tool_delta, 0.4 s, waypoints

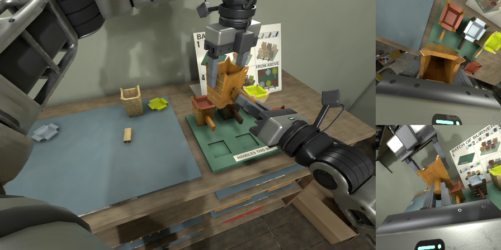R 133 243 324, -50 1 86, 82 32 47, 13. L 94 222 392, 0 100 0, 87 0 50, 71. Base. Head 26 45. Camera 1339, 0 71 71, 100 0 0

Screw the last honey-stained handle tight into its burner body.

R500499500500500611487 L500500501500501500490 B500500500
